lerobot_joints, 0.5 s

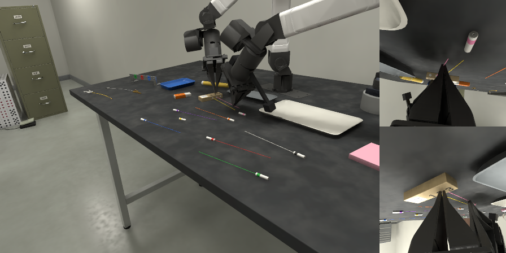R joints -37 1 127 58 54 -99, 285 -390 877, 28 52 -81, -87 50 2, 2. L joints 63 57 51 33 70 -25, 301 -263 868, -4 -68 -73, 100 -8 2, 0. Camera 767 356 1142, -40 -82 -41, -88 47 -8
{"right_j1.pos": -37.2, "right_j2.pos": 0.9, "right_j3.pos": 127.4, "right_j4.pos": 58.0, "right_j5.pos": 54.2, "right_j6.pos": -98.9, "right_grip.pos": 3, "left_j1.pos": 63.0, "left_j2.pos": 56.9, "left_j3.pos": 51.1, "left_j4.pos": 33.5, "left_j5.pos": 70.0, "left_j6.pos": -24.9, "left_grip.pos": 0}

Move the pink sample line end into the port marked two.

{"right_j1.pos": -37.2, "right_j2.pos": 0.9, "right_j3.pos": 127.4, "right_j4.pos": 58.0, "right_j5.pos": 54.2, "right_j6.pos": -98.9, "right_grip.pos": 3, "left_j1.pos": 63.0, "left_j2.pos": 56.9, "left_j3.pos": 50.9, "left_j4.pos": 33.6, "left_j5.pos": 70.2, "left_j6.pos": -24.8, "left_grip.pos": 17}
